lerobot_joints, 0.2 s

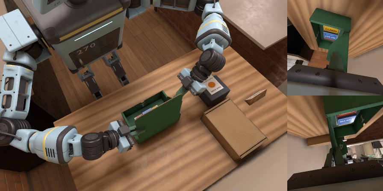R joints 91 41 -73 94 117 -46 -55, 546 -53 956, 8 87 -49, -100 8 -3, 7. L joints 110 49 -90 94 124 -61 -60, 526 143 968, -5 -69 -72, 100 -7 0, 0. Torso joints 424. Base. Camera 765 -144 1668, -42 23 -88, 57 82 -6
{"right_j1.pos": 91.1, "right_j2.pos": 41.3, "right_j3.pos": -73.3, "right_j4.pos": 93.9, "right_j5.pos": 116.6, "right_j6.pos": -45.8, "right_j7.pos": -54.8, "right_grip.pos": 6, "left_j1.pos": 110.3, "left_j2.pos": 48.9, "left_j3.pos": -90.2, "left_j4.pos": 94.0, "left_j5.pos": 123.6, "left_j6.pos": -60.5, "left_j7.pos": -59.9, "left_grip.pos": 0, "t1.pos": 424.2, "forward.pos": 0.0, "left.pos": 0.0, "turn_left.pos": 0.0}

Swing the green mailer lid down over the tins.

{"right_j1.pos": 91.2, "right_j2.pos": 41.7, "right_j3.pos": -73.7, "right_j4.pos": 95.3, "right_j5.pos": 115.1, "right_j6.pos": -44.5, "right_j7.pos": -54.2, "right_grip.pos": 3, "left_j1.pos": 110.4, "left_j2.pos": 48.8, "left_j3.pos": -90.2, "left_j4.pos": 94.2, "left_j5.pos": 123.4, "left_j6.pos": -60.4, "left_j7.pos": -59.7, "left_grip.pos": 0, "t1.pos": 424.2, "forward.pos": 0.0, "left.pos": 0.1, "turn_left.pos": 0.0}
